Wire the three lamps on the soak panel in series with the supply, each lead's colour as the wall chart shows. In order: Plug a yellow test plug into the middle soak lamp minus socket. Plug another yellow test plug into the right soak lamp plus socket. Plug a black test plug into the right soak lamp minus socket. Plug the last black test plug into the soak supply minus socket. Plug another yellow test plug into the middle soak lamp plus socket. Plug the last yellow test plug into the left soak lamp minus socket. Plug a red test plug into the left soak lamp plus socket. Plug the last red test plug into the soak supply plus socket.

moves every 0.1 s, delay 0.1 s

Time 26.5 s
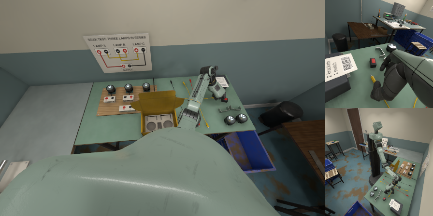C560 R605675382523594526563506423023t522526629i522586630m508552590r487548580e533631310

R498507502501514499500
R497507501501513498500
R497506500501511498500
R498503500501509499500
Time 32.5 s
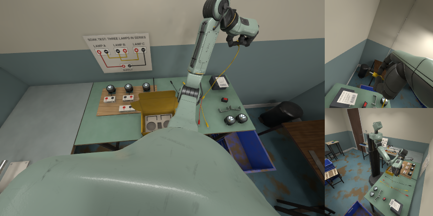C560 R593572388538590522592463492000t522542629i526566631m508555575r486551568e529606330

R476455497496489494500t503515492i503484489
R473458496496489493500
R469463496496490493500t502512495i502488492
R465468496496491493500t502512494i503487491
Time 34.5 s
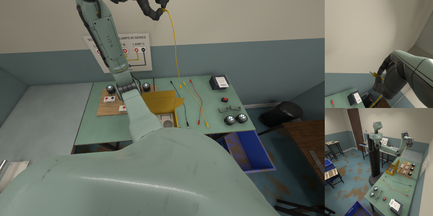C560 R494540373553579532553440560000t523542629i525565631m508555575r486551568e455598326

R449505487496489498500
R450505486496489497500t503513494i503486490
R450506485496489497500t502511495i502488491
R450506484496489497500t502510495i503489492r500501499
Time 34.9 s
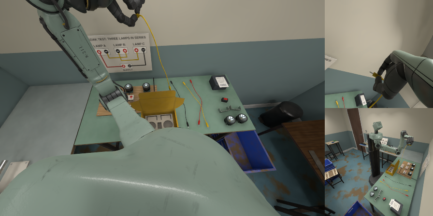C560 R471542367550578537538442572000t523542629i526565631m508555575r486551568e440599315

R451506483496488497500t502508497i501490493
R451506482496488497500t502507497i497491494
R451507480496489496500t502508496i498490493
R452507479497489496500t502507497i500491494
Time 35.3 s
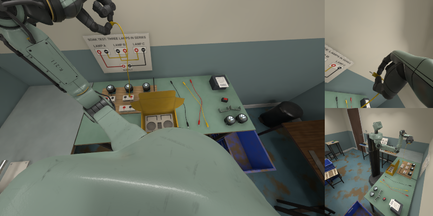C560 R448545359548577541521444580000t523542629i527565631m508555575r486552567e428601302

R453508478497490496500i500492495
R453508477497490496500
R454509476498490497500
R455509475499491497500t501509497i501491494r500499501
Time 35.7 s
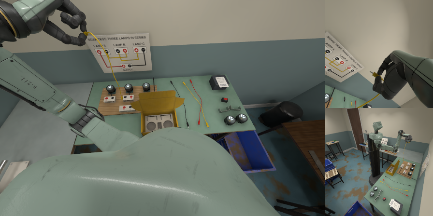C560 R427549349546576546505446584000t524542629i525565631m508555575r486552567e420603287

R456510474499492496500t502510496i502489493
R456511472498492495500t502512494i503488492
R458512470498492495500t502514493i503487491
R461513468498492495500t502515493i503485490
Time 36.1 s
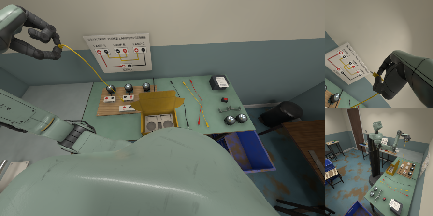C560 R409553339546574549492448585000t524542629i525565630m508555575r486551568e416605276

R466515466498492495500t502516492
R473518465498491495500t502514493i503486490
R482523470498490494500t502513494i503488491
R489527476497490494500t501510496i502490493r500501499
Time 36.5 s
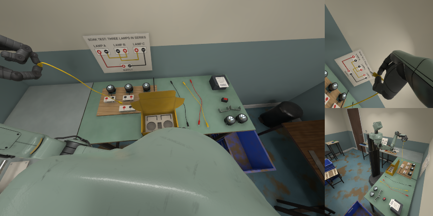C560 R395562323546570555474452584000t524542629i525565630m508555575r486551568e415612259

R494530483497491494500t501509496
R496531489498492494500t501507497i502492495
R499532491498493493500
R504534492498492492500
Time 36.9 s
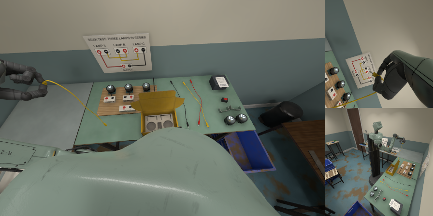C560 R393576316545567558459458581000t524542629i526565631m508555575r486552567e421623254

R511538498498492491500
R518541507498492491500
R520542516499493492500
R519540520499494493500
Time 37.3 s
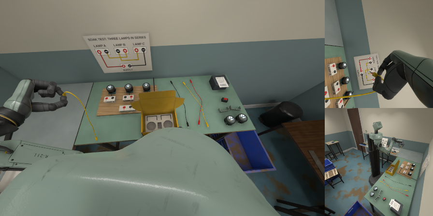C560 R399593319547562563444466576000t524542629i526565631m508555575r486552567e436638254

R512524514
R504507504500499499500r500499501
R499500499t501508497i501491494
Rt501507498i501492495
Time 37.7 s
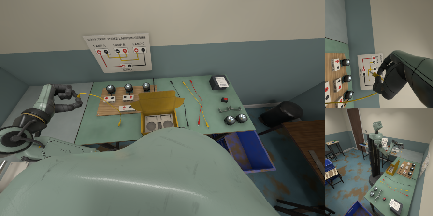C560 R402600323547561564440468574000t524542629i525565631m508555575r486552567e442643255

hold
R501500501t501507497
R506512510500499497500
R512530521501497493500
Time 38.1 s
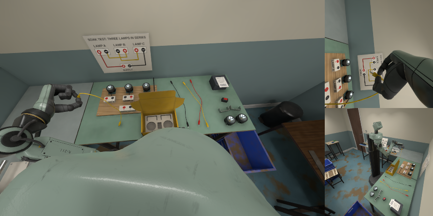C560 R403602324548560564439469573000t524542629i525565631m508555575r486551568e444644256

R516540529501495492500i501492494
R516541532501494492500t501508497i502491494
R515541532501494492500t501510496i502490493
R513541532501494491500t501511495i502488492
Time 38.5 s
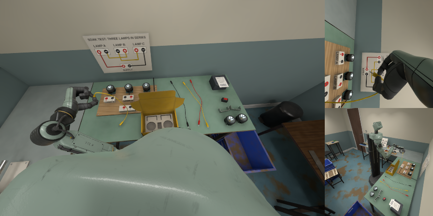C560 R410619338550553569430477568000t524542629i526565631m508555575r486551568e461654258

R513540533501493491500t502513494i502486490
R513540534501492492500t502515493i503485489
R512539534502492493500t502516492i503484489
R511538533502492493500
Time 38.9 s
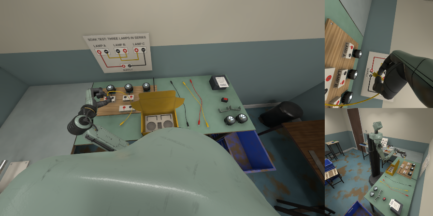C560 R415635351550546574422485561000t524542630i525565631m508555575r486551568e472657258

R510537532501492493500
R510535530501492493500
R509532528502493494500
R507528526501493495500
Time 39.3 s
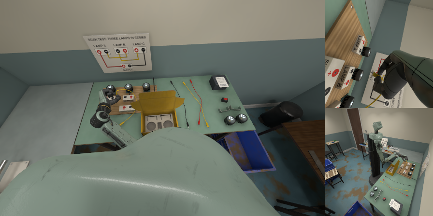C560 R420652367546539580415494552000t524542629i525565631m508555575r486551568e483660258

R506524522501494496500
R505520518501495497500
R504517516501495497500
R503514514501496497500
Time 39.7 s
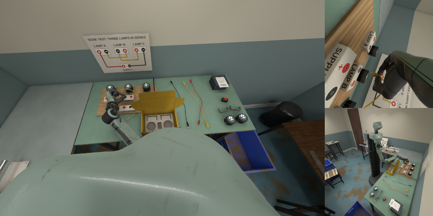C560 R422661376542535584411499545000t524542629i525565631m508555575r486551568e485661259

R503511511501497498500
R502508508t501513494i503487491
R501506504500499499500t501508496i502490493r500501499
Rt500506497i502492494
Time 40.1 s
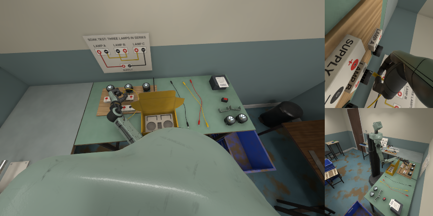C560 R423665380540533585409500542000t524542629i525565631m508555575r486552567e486661259

hold
hold
hold
R499506502502499497500
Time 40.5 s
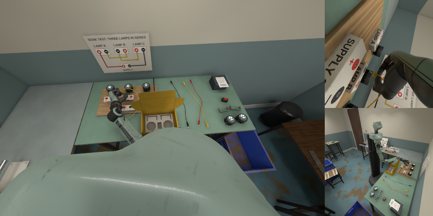C560 R423665380540533585409501542000t524542629i525565630m508555575r486552567e486661259

R498512503504499494500
R499511502503500496500
R500506500
R500504500
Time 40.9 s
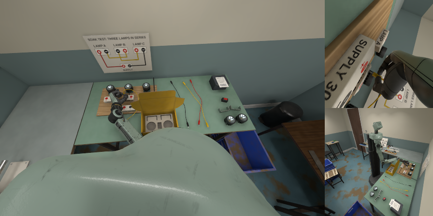C560 R422669381541528587409504542000t524542629i525565630m508555575r486552567e486661259

R500504500
R500504499
R499505498
Rt501507497i502491494r500499501
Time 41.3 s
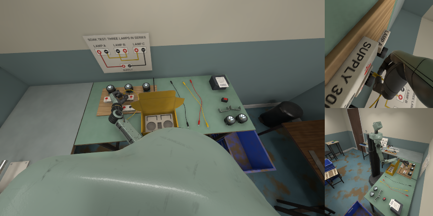C560 R422671381541528587409504542000t523542629i525565630m508555575r486552567e486661259

Rt501509497i502489493
Rt502510496i502488492
Rt502512495i502486491
Rt503514494i503485490
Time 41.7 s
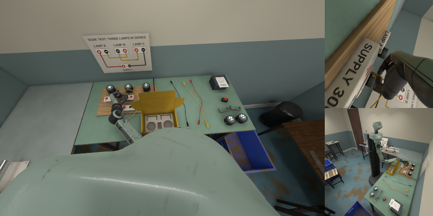C560 R422671381541528587409504542000t523542629i525565630m508555575r486551568e486661259

Rt502515493i503484489
Rt503517492i504483488
R500503499t503518491i504482487
R500504499t503519491i504481486
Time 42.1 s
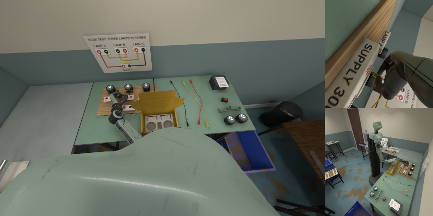C560 R422671381541528587409504542000t522542629i525565631m508555575r486551568e486661259

R500506499
R501507499
R501507499
R502508499
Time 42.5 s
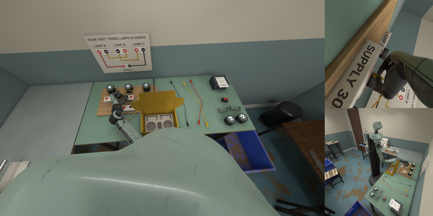C560 R422672381541527587409503542000t522543629i525566631m508555575r486551568e486661259

R502509499
R503511500
R503512500
R503512500
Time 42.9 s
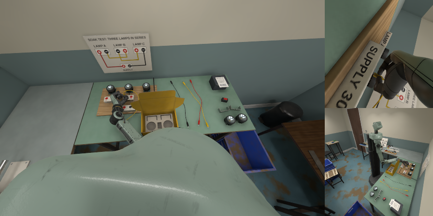C560 R422674381541527587409503542000t521543629i525566631m508555575r486551568e486661259

R503509500
hold
R503507500
R502505500
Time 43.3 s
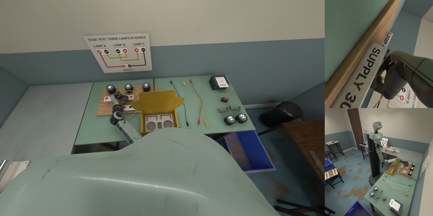C560 R422674381541527587409503542000t521543629i525566631m508555575r486551568e486661259

R501504500
hold
hold
hold
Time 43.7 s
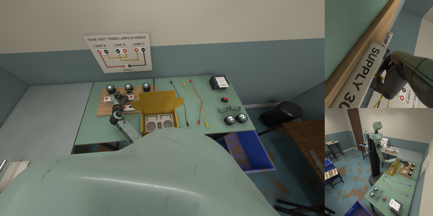C560 R422674380541528587409503542000t521543629i525566631m508555575r486551568e486661259

R501504500
hold
Rt505518491
hold
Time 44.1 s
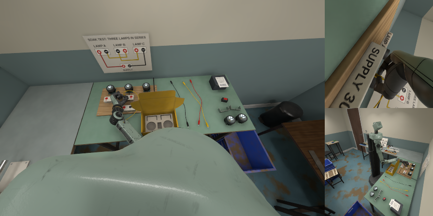C560 R422674380541528587409503542000t521543629i525566631m508555575r486551568e486661259

hold
hold
R501502499t505515493i504483488
R501500499t502506497i501492495
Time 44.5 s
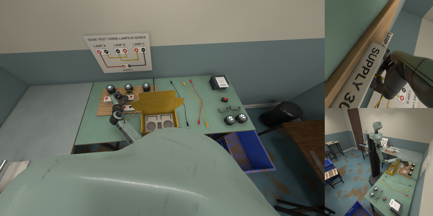C560 R422674380541528587409504542000t521543629i525566631m508555575r486551568e486661258

R500499499t500499500i501500500
R500498498i500501500
R497495493t500499500
R494490488499500501500t500499500i500501500
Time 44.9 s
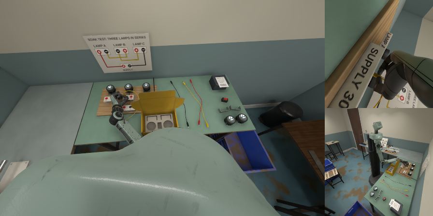C560 R422673379541528587409504542000t521542629i525568632m508555575r486551568e487661258

R494479487496500503500t500498499i500502499
R496468490494501505500t500495499i499507499m500499506r500498505
R497463493492501506500t501492500i499509500m500499507r500497508
R497463495491500506500t501494500i499508500m500500507r500497508
